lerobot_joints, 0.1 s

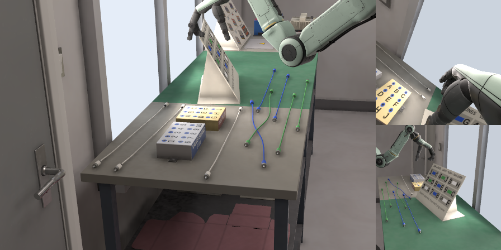R joints 31 44 100 19 -110 -19, 665 -261 286, 0 0 -100, 100 0 0, 97, tips 19 -13 148, 23 125 149, 7 81 138, -17 91 142. Torso joints 694. Base. Camera 274 1637 673, 23 -91 -35, -97 -23 -4
{"j1.pos": 31.3, "j2.pos": 43.8, "j3.pos": 100.3, "j4.pos": 19.4, "j5.pos": -110.2, "j6.pos": -18.9, "grip.pos": 84, "thumb_x.pos": 19.4, "thumb_y.pos": -12.9, "thumb_z.pos": 147.5, "index_x.pos": 23.2, "index_y.pos": 124.6, "index_z.pos": 148.9, "middle_x.pos": 6.5, "middle_y.pos": 81.3, "middle_z.pos": 138.0, "ring_x.pos": -16.9, "ring_y.pos": 90.6, "ring_z.pos": 142.2, "t1.pos": 694.0, "forward.pos": 0.0, "left.pos": 0.0, "turn_left.pos": 0.0}

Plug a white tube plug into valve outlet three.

{"j1.pos": 31.3, "j2.pos": 43.8, "j3.pos": 100.3, "j4.pos": 19.4, "j5.pos": -110.2, "j6.pos": -18.9, "grip.pos": 72, "thumb_x.pos": 19.3, "thumb_y.pos": -12.8, "thumb_z.pos": 147.6, "index_x.pos": 19.3, "index_y.pos": 124.9, "index_z.pos": 148.0, "middle_x.pos": 7.5, "middle_y.pos": 52.3, "middle_z.pos": 94.0, "ring_x.pos": -13.9, "ring_y.pos": 47.6, "ring_z.pos": 82.2, "t1.pos": 694.0, "forward.pos": 0.0, "left.pos": 0.0, "turn_left.pos": 0.0}
